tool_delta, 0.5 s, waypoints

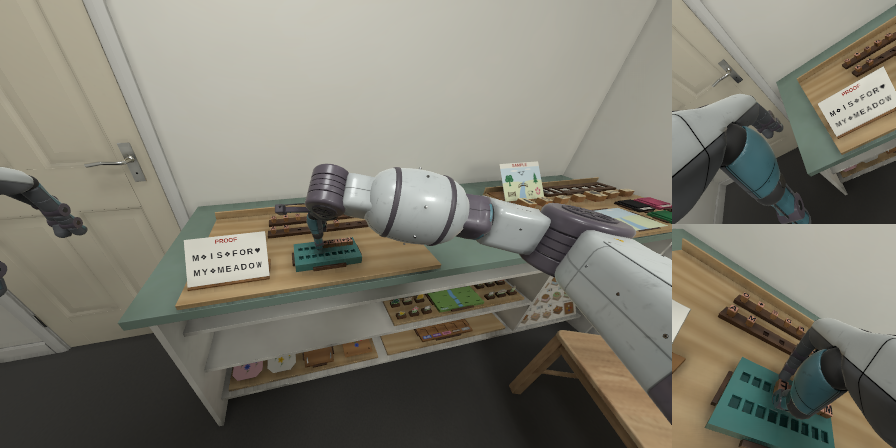R -51 385 543, -1 100 9, -11 -9 99, 5, tips 22 40 153, 24 76 155, 9 56 78. L -444 207 263, 0 100 0, 27 0 -96, 119, tips 22 14 152, 30 -130 154, 6 -130 154. Base. Head -16 31. Camera 1253, 0 52 85, 100 0 0

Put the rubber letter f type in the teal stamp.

R500500503501500499495t501505499i500495499m500499500 L500500500500500500500 B500500500 E501500
